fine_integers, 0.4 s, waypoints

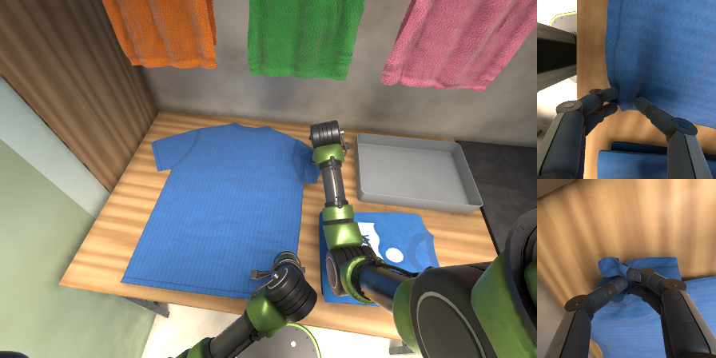R 658 -311 61, 14 -5 -99, -87 48 -15, 0, tips 0 -7 142, 12 8 144, -12 8 145. L 267 -93 32, -2 0 -100, 98 -22 -2, 22, tips 0 20 145, 12 -20 146, -12 -19 146. Base. Head -12 54. Camera 104 -16 772, 57 -12 -81, -20 -98 0
65771,-31140,6117,-15453,26164,-1724,0,0,-683,14207,1151,763,14425,-1152,819,14457,26667,-9345,3161,-24414,-19603,255,2198,0,1964,14495,1151,-1957,14625,-1152,-1930,14608,0,0,0,-2016,9485

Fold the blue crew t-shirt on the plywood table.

65760,-31144,6134,-15452,26162,-1726,33,0,780,13468,1152,-446,13878,-1152,-485,13852,28365,-8185,8257,-22439,-22603,1445,4717,0,3288,14509,1151,-3182,14629,-1152,-3236,14608,-1,9,0,-1998,9508
